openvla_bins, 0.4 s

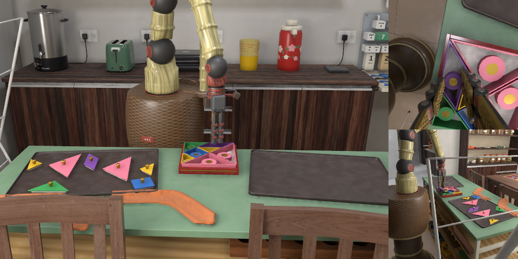R 84 28 1603, 0 93 36, 22 35 -91, 31. Base. Camera 675, 0 -93 -36

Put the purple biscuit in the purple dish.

129 136 130 128 128 128 76 128 128 128
